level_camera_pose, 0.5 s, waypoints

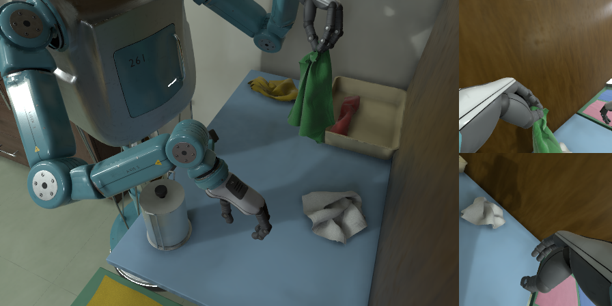R 28 610 419, 0 100 0, 90 0 -43, 47, tips 15 16 124, 21 78 125, 4 78 125. L 189 365 706, -11 79 -61, -72 36 60, 0, tips 16 -45 122, 21 -57 125, 4 -54 123. Base. Camera 1582, 0 70 72, 100 0 0
R507652355500600500590500457047t500500500i500500500m500500500 L547591426489579439428536560000t500500500i500500500m500500500 B500500500

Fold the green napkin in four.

L547591427490579439428537559000t502483492i499516493m500504498 B500500486
